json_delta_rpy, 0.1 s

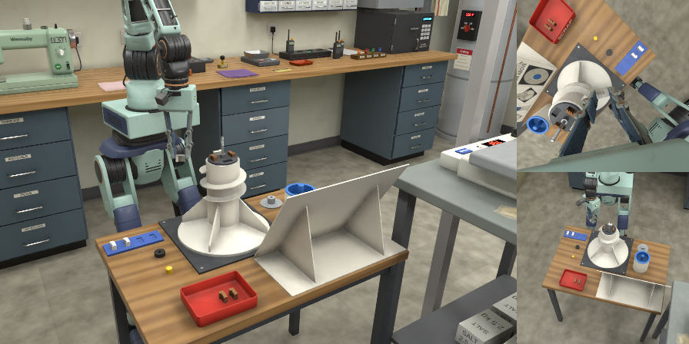R 378 -77 286, 1 -1 -100, -67 -74 0, 27. Base. Camera 1421 -655 737, -71 58 -40, 63 77 1

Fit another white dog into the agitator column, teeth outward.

{"arm": {"position": {"x": 8.1, "y": 13.8, "z": 13.6}, "rotation": {"roll": 0.0, "pitch": 0.2, "yaw": 4.5}, "grip": 0.11}}
